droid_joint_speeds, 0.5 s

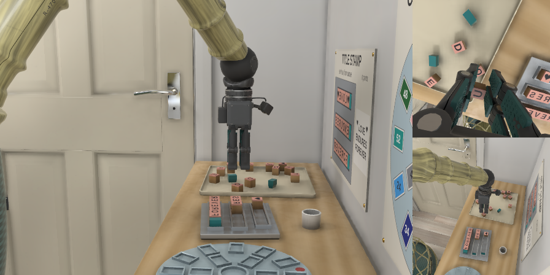R joints 149 4 21 103 -18 -51 55, 716 -65 887, 0 0 -100, -44 -90 0, 21. Torso joints 418. Camera 147 -1005 1150, 45 87 -18, 89 -46 -1

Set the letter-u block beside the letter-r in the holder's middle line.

[0.30, -0.16, -0.52, 0.38, 0.53, 0.20, 1.10, 0.83, 0.001]
